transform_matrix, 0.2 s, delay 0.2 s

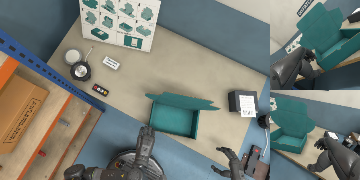R 441 -192 898, 9 49 -87, 98 13 17, 70, tips 15 4 124, 21 89 125, 4 89 125, -13 90 121, -27 90 109. L 386 125 858, 42 11 -90, -88 -19 -43, 40, tips 15 -21 124, 21 -76 125, 4 -77 125, -13 -76 122, -28 -79 109. Base. Camera 367 205 1762, 20 10 -97, 48 -88 1
right matrix: -0.201 0.976 0.086 0.441 0.863 0.135 0.487 -0.192 0.463 0.172 -0.869 0.898; gripper: 0.070; thumb: 0.015 0.004 0.124; index: 0.021 0.089 0.125; middle: 0.004 0.089 0.125; ring: -0.013 0.090 0.121; little: -0.027 0.090 0.109
left matrix: 0.219 -0.881 0.420 0.386 -0.976 -0.192 0.105 0.125 -0.012 -0.433 -0.901 0.858; gripper: 0.040; thumb: 0.015 -0.021 0.124; index: 0.021 -0.076 0.125; middle: 0.004 -0.077 0.125; ring: -0.013 -0.076 0.122; little: -0.028 -0.079 0.109
base: 0.000 0.000 0.000

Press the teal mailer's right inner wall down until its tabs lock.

right middle: 0.004 0.090 0.125; little: -0.027 0.091 0.109
left matrix: 0.304 -0.816 0.491 0.373 -0.953 -0.255 0.165 0.120 -0.010 -0.518 -0.855 0.823; gripper: 0.019; thumb: 0.017 -0.041 0.119; index: 0.021 -0.062 0.123; middle: 0.004 -0.068 0.124; ring: -0.013 -0.070 0.122; little: -0.028 -0.072 0.109
